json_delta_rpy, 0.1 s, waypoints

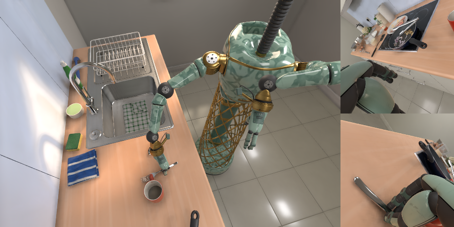R 468 -329 914, 9 -3 -100, 78 62 5, 5, tips 13 28 105, 19 45 106, 3 46 105. L 351 -20 1183, 0 0 -100, -100 0 0, 81, tips 13 10 103, 18 -89 104, 3 -89 105. Camera 691 -212 1771, -54 -16 -83, -22 98 -4

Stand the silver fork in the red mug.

{"right": {"position": {"x": -2.5, "y": 13.6, "z": -0.3}, "rotation": {"roll": 0.2, "pitch": 0.1, "yaw": -0.4}, "grip": 0.00, "thumb": {"thumb_x": 0.9, "thumb_y": 7.3, "thumb_z": -1.9}, "index": {"index_x": -1.3, "index_y": -5.3, "index_z": -1.3}, "middle": {"middle_x": 0.1, "middle_y": -1.8, "middle_z": -0.8}}, "left": {"position": {"x": -0.2, "y": -0.1, "z": -0.6}, "rotation": {"roll": -0.1, "pitch": -0.1, "yaw": 0.0}}}
